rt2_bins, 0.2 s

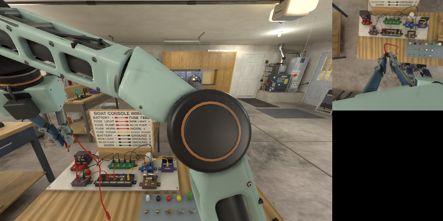R 308 437 484, 33 10 -94, 33 -95 1, 10. Base. Camera 13 136 681, 94 1 -34, 1 -100 0

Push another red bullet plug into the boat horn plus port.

0 122 136 120 128 128 130 255 128 128 128
